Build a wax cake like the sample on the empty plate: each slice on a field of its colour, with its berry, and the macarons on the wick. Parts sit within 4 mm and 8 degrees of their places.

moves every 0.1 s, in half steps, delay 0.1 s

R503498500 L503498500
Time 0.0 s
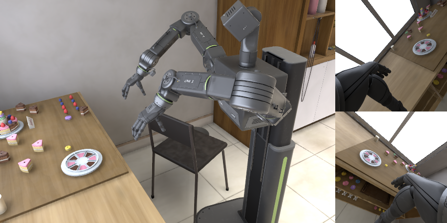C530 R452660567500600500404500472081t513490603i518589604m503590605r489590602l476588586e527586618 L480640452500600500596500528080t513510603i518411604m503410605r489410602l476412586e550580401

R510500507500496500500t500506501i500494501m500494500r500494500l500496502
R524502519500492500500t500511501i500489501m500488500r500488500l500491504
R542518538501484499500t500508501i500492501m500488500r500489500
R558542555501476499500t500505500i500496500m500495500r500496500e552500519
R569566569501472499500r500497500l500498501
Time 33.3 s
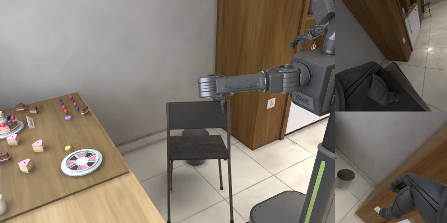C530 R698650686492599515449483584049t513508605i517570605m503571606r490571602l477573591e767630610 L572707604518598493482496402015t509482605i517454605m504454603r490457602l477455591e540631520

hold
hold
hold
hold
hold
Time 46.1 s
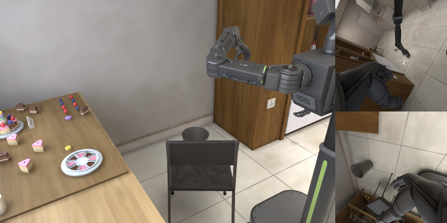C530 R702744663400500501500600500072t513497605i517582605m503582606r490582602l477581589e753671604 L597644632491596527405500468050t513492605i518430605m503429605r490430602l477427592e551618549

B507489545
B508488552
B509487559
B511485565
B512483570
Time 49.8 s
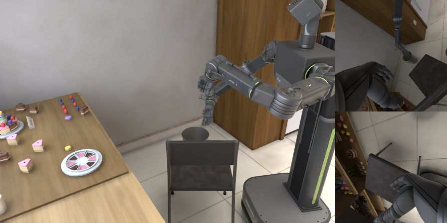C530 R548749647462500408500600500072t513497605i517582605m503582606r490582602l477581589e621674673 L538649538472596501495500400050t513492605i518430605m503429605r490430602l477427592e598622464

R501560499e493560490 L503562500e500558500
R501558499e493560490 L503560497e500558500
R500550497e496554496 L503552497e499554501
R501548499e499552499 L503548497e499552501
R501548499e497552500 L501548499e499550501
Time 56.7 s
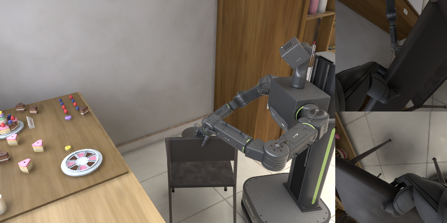C530 R538793630461500408500600501028t514520604i521561606m503561605r490561602l478561592e617723669 L536714539470595502494500400014t515475604i519449605m503449605r489450602l477452591e599678464

Rr500494499l499497500e493486490 Le497480503
R501488499
hold
hold
hold
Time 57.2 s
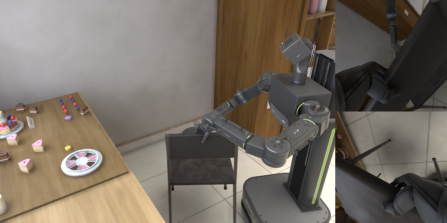C530 R538791630461500408500600500028t514520604i521561606m503562605r490562602l478561592e617721669 L536712540470595502494500400014t515476604i519449605m503449605r489450602l477452591e599676464

hold
B499501497
B497503489
B493507477
B490510466
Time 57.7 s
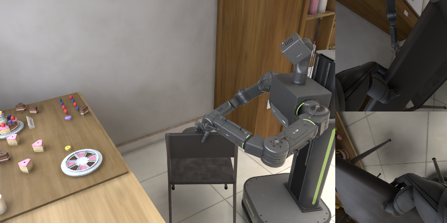C530 R541791632458500409500600500028t514520604i521561606m503562605r490562602l478561592e621721669 L536712543470595503491500400014t515476604i519449605m503449605r489450602l477452591e597676465

B487514456
B484516447
L506486497 B482519439
B481521432
B479523426
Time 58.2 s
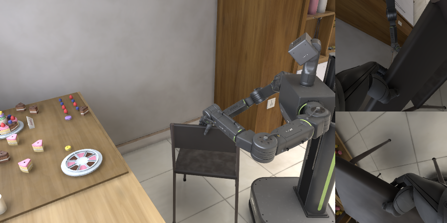C530 R566791648441500419499600500028t514520604i521561606m503562605r490562602l478561592e651721668 L543712561471595509471500404014t515476604i519449605m503449605r489450602l477452591e587676473

B478525421
B477526419
B476526417
B476526417
B477526418
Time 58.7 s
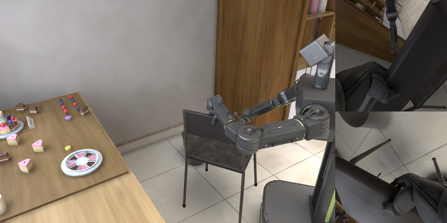C530 R606791662420500440500600501028t514520604i521561606m503562605r490562602l478561592e694721656 L559712585475595517444500417014t515476604i519449605m503449605r489450602l477452591e576676488

B478525421
B479523426
B481521432
B483519439
B485516447
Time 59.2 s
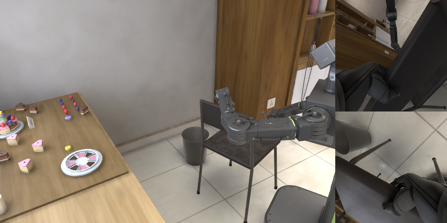C530 R644791664407500462500600501028t514520604i521561606m503562605r490562602l478561592e727721636 L579712602480595523425500434014t515476604i519449605m503449605r489450602l477452591e570676504

B487513456
B490510466
B493507477
B496504489
hold
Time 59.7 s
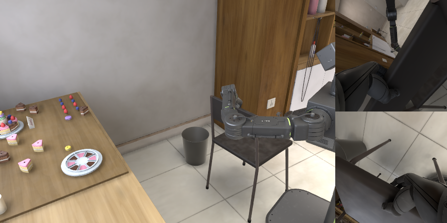C530 R661791662404500473500600501028t514520604i521561606m503562605r490562602l478561592e740721624 L589712607483595525418500443014t515476604i519449605m503449605r489450602l477452591e569676511

hold
hold
hold
R502488496500500500500
R502494496 L503492492
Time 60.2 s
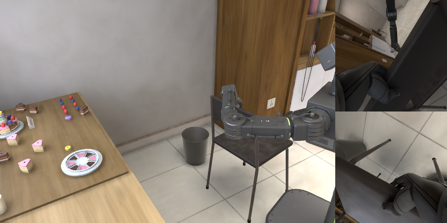C530 R660791662404500473500600501028t514520604i521561606m503562605r490562602l478561592e740721625 L588712607483595525418500443014t515476604i519449605m503449605r489450602l477452591e569676511

R500508497e496518501 L503506494e501516504
R500528497e496536501 L503526494e501534504
R500544497e496552501 L503540494e501548504
R500548497e494556500 L503544494e501552504
R500542497e499552501 L503536494e501548504
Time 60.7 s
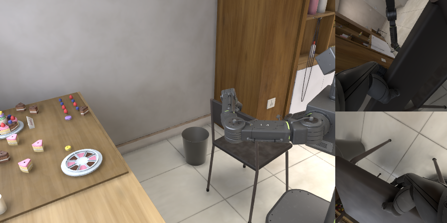C530 R660799662404500472500600501028t514521604i521562606m503562605r490562602l477561592e739728624 L588720607483595525418500443014t515476604i519449605m503449605r489450602l477452591e569683511

R500526497e506540503 L503522494e501540504
Re503524503 Le501526504
hold
hold
L496498496
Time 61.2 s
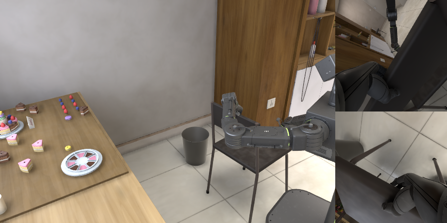C530 R661802662404500472500600501028t514520604i521561606m503561605r490561602l477561592e740733624 L589723607483595526418500443014t515475604i519449605m503449605r489450602l477452591e569689511

hold
hold
R497502497 L496502496
R497512497t503533486i496479493m501489497r500495499l500498500 L494514497t502467484i498517493m501510496
Rt501513497i498493499m500496499r500499500l500499500 Lt500488497i499506498m500503499r500501500l500501500
Rt500501500i501501500m500501500r500501500l500501500 Lt500501500i501500500m500499500r500499500l500499500
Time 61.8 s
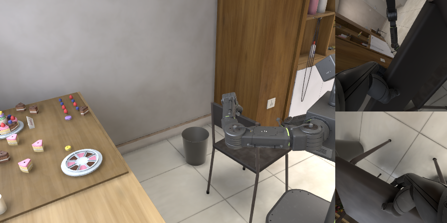C530 R661803662404500472499600501029t514518604i519560605m503560605r489560602l477560592e739734624 L590723607482595526418501443014t515475604i518448605m503449605r489450602l477452591e569689511

Rt501501499i502503500m500503500r500503500l500503500 Lt500501500i501499500m500499500l500498500
Rt501501499i502504500m500504500r500504500l500504500 Lt499502500i500499500m500499500r500498500l500498500
Rt501500499i501503500m500503500r500504500l500504500 Lt499503499i500500499m500499499r500499500l500498500
R502500496501500499500t501496500i500506500m500506500r500506500l500505500 Lt499506500i500497499m500496499r500495499l500496500
Rt500491500i499509500m500510500r500510500l500511499 Lt499509500i499491499m501491498r501493499l499487500
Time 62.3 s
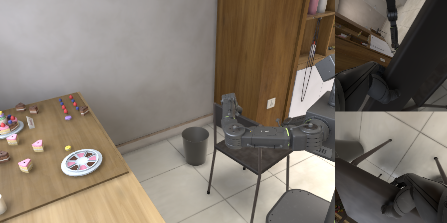C530 R660804662404499473499600501036t513515604i521564606m503564605r489564602l477564592e738735624 L589724607482595526418500443022t515478604i519442606m502443606r489445603l478447592e569690511

Ri498506500m500507500r500507500l500511499 Lt498508501i499490500m501490499r501491499l499487500
Rt499496500i497502500m500503500r500502500l500509499 Li498491499m501492499r501490500l500487499
Rt499500500m500499500 Li499498500m501498500r500495500l500495499
Li499502500r500499501l500499500
R503498497t500498500i500503499m500502500r500502500l500502499 L500498497t500503500i500500501m500499501r499498500l500498500
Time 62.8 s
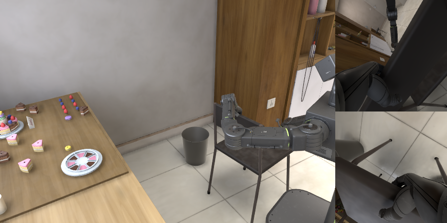C530 R660804662404499472499600501050t513508604i518570606m503571605r489571602l477578591e738735624 L589725607482595525418500442041t513487605i518432605m504433605r490433602l477432591e569690511

R517498500t500495500i500506499m500505500r500505500l500504498 L500482497t500508500i500494501m500492501r500492500l500492500
R538498505i500505500r500505500 L499460496t500510500i500491500m500490500r500490500l500491499e499478501
R570500516 L496424493m500493500e499460501
R590498524l499502499 L492398489e498450504
R580488529506494500500l499499500 L486388483500498500500e499450496
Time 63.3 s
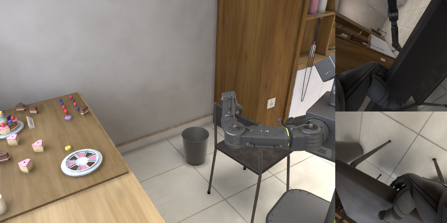C530 R667804664404500473500600501059t513503604i518575605m503575605r489576602l477579590e742733624 L588717606482595525418500442058t513496605i517425605m504425605r490424602l477423591e569684511

R553476529514486500500 L481396477500494497500e499456490
R516460529523476500500 L478422477500480494500e498464477
R495452530530470499500 L478448477499468490500
R482444528533466499500 L479466478500458489500
R478442526535466499500 L478472477502454487500
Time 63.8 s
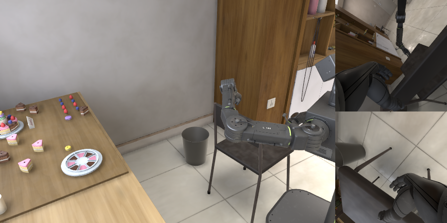C530 R675798670409505460499599514060t513503604i518575605m503575605r489576602l477575592e742729628 L584699602483596523426503432060t513497605i517424605m504425605r490424602l477423591e568677507

R477440525535466499500 L478478477505454487500
R477442522535468499500 L475480474505454487500
R477442522535468499500 L474484470505454487500
R477442519535468499500 L472488468505454487500
R476442515538470499500e500468523 L470492465506456489500
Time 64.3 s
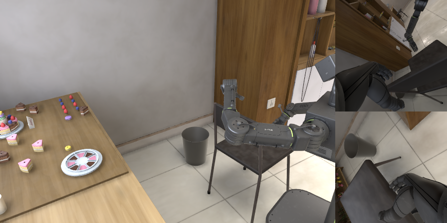C530 R671786675421518441493592539060t513503604i518575605m503575605r489576602l477575592e741722632 L579695597484597520454511412060t513497605i517424605m504425605r490424602l477423591e568675497

R471442511538470499500e502466520 L468494464506456489500
R470442509538470499500 L465496461507456490500
R470440506538472499500 L464498460507454490500
R470442506540472498500 L460500458509454492500
R472440505540474498500 L459502454509454492500e507502446
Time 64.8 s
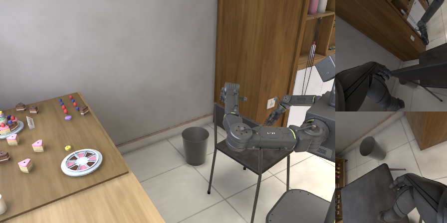C530 R665775677436537433482578560060t513503604i518575605m503575605r489576602l477575592e743715636 L571694589486597519488518402060t513497605i517424605m504425605r490424602l477423591e568675486

R470440504540474498500 L457504452510454493500e510498444
R469440502540474498500 L454506450510454493500e511500445
R470440501540474498500 L453510448511454495500e512506447
R470438501540474498500 L450510445511454495500e512516447
R473438501541474499500 L447512442511454495500e514516451
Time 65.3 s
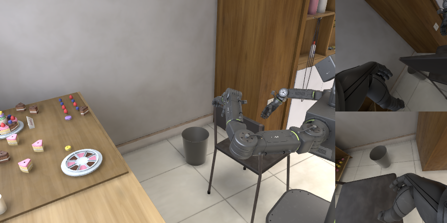C530 R659763678450558436470558576060t513503604i518575605m503575605r489576602l477575592e743710638 L561695579484596522522525406060t513497605i517424605m504425605r490424602l477423591e570676473

R472438499541476499500 L445512439511456497500e517512448
R475438499542476498500 L442514437511456497500e518512449
R479436501542478498500 L441516435513456499500
R482436501542478498500 L442514434511456500500
R483434502542478498500 L443514435511458500500
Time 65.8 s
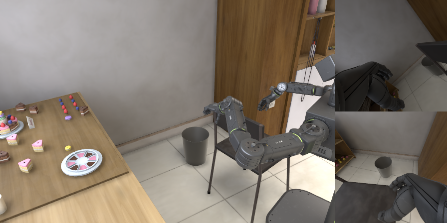C530 R654750679462577450456533584060t513503604i518575605m503575605r489576602l477575592e744705640 L549698566479595524553532421060t513497605i517424605m504425605r490424602l477423591e575680462

R484434501542478498500 L449512444508464500500
R484434501542480498500 L457510452507470502500
R486432500542480498500 L470508465504478502500
R486432497544482497500 L481504477504486502500
R489430497545482498500 L490502487
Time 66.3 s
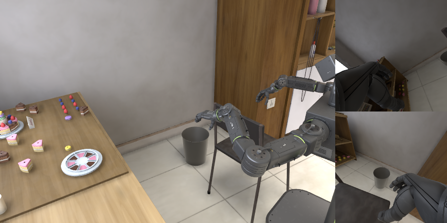C530 R651736680470591471443507582060t513503604i518575605m503575605r489576602l477575592e745700640 L539701556472593524569537438060t513497605i517424605m504425605r490424602l477423591e578681456

R487430495545482498500
R489428494544482499500
R490428493542482498500
R492428491542484498500
R493432490542486498500
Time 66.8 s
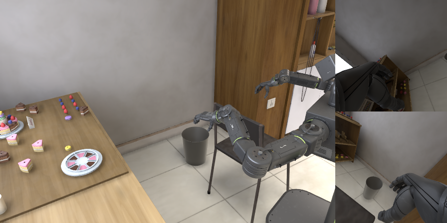C530 R648721680473596499433482572060t513503604i518575605m503575605r489576602l477575592e746697641 L538701555472593524570537439060t513497605i517424605m504425605r490424602l477423591e578681456

R495440489537488498500
R496452490530490499500
R497466491520494500500
R499478496514496500500
R500486497
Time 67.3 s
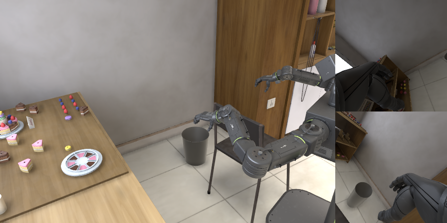C530 R647711679474595519428468561060t513503604i518575605m503575605r489576602l477575592e747695641 L538701555472593524570537439060t513497605i517424605m504425605r490424602l477423591e578681456

R500494497
hold
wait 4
R503500500
hold
L503498500
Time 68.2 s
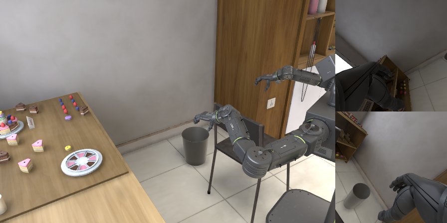C530 R647710679474594522427466559060t513503604i518575605m503575605r489576602l477575592e747695641 L538701555472593524570537439060t513497605i517424605m504425605r490424602l477423591e578681456

hold
hold
hold
hold
R501492499e499492501 L501494499
R501484499e499482501 L501484499e499484501
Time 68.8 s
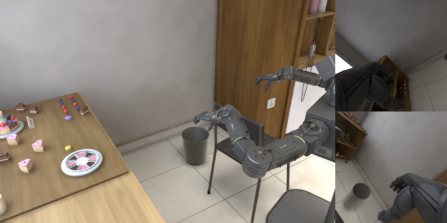C530 R647710679474594522427466559060t513503604i518575605m503575605r489576602l477575592e747695641 L538701555472593524570537439060t513497605i517424605m504425605r490424602l477423591e578681456

R501470499e499470501 L501472499e499470501
R501460499e499460501 L501460499e497458503
R501448499e496454501 L501448499e498452504
R501438499e496448501 L501438499e497448506
R501434499e496446501 L500434500e497444506
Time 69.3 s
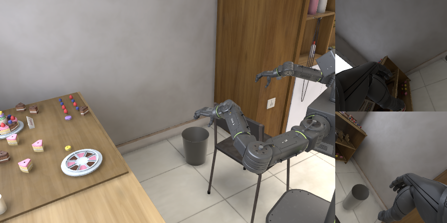C530 R647702679474594522427466559060t513503604i518575605m503575605r489576602l477575592e747689641 L538693555472593524570537439060t513497605i517424605m504425605r490424602l477423591e578675456

R501440499e497444500 L500438500e498442504
R501442499e499444501 L501440499e499442501
R501446499e499448501 L501446499e499446501
R501448499e499452501 L501450499e499452501
R501452499e497456500 L501454499e499454501
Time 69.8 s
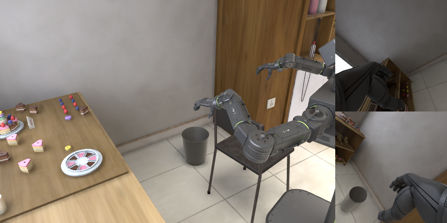C530 R647688679474594522427466559060t513503604i518575605m503575605r489576602l477575592e747674641 L538680555472593524570537439060t513497605i517424605m504425605r490424602l477423591e578661456

R500450500e497452500 L501450499e499452501
R501446499e497448500 L501446499e499446501
R501444499e499444501 L501444499e499444501
R501446499e499448501 L501446499e499448501
R501450499e499452501 L501450499e499452501
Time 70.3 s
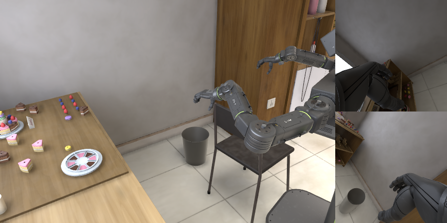C530 R647678679474594522427466559060t513503604i518575605m503575605r489576602l477575592e747666641 L538670555472593524570537439060t513497605i517424605m504425605r490424602l477423591e578652456

R501454499e497456500 L501454499e499454501
R501450499e497452500 L501450499e499450501
R501446499e497448500 L503446497e499446501
R501442499e499444501 L503442497e499444501
R501448499e499448501 L501448499e499448501
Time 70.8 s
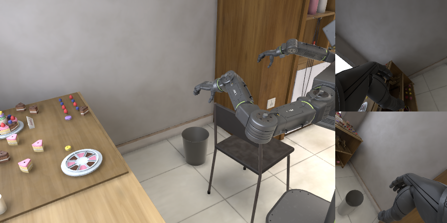C530 R647666679474594522427466559060t513503604i518575605m503575605r489576602l477575592e747652641 L538658555472593524570537439060t513497605i517424605m504425605r490424602l477423591e578639456

R501452499e499454501 L501452499e498452504
R501458499e497460500 L501458499e497458503
R501456499e500456500 L501456499e499454501
R501460499e500454500 L501460499e499454501
R501470499e500462500 L501468499e499460501
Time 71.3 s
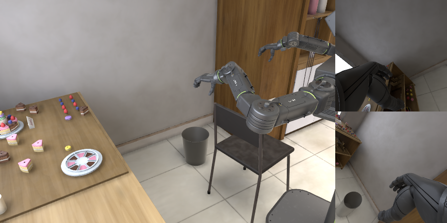C530 R647657679474594522427466559060t513503604i518575605m503575605r489576602l477575592e747642641 L538648555472593524570537439060t513497605i517424605m504425605r490424602l477423591e578629456

R501482499e500476500 L501482499
Re497494500
R501496499
hold
hold
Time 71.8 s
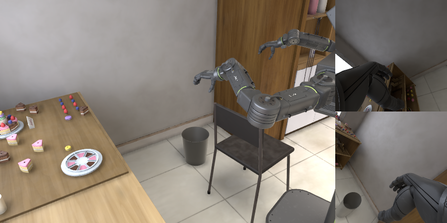C530 R647655679474594522427466559060t513503604i518575605m503575605r489576602l477575592e747639641 L538646555472593524570537439060t513497605i517424605m504425605r490424602l477423591e578625456

hold
B500503505
B500511516
B500521530
B500531544
B499539556
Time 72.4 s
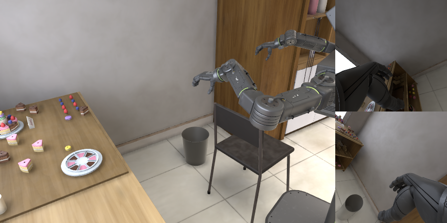C530 R638655675472594520425466556060t513503604i518575605m503575605r489576602l477575592e739639640 L535645547470593523573537442060t513497605i517424605m504425605r490424602l477423591e578625448

L497500491 B499546566
B498550573
B498552576
B497553577
B498551574
